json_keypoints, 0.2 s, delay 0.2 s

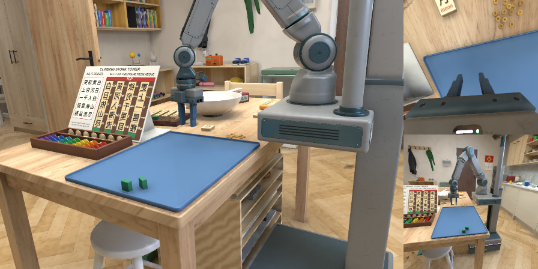R 430 203 76, 1 0 -100, -99 13 -1, 38. Base. Camera -158 1058 334, 51 -81 -28, -85 -52 -5
{"arm": {"points": [427.8, 203.4, 196.2, 458.4, 199.8, 76.6, 400.9, 207.1, 75.8]}, "base": [0.0, 0.0, 0.000]}

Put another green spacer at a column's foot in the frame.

{"arm": {"points": [385.1, 320.3, 196.0, 414.5, 313.6, 76.3, 358.2, 327.4, 75.7]}, "base": [0.0, 0.2, 0.000]}
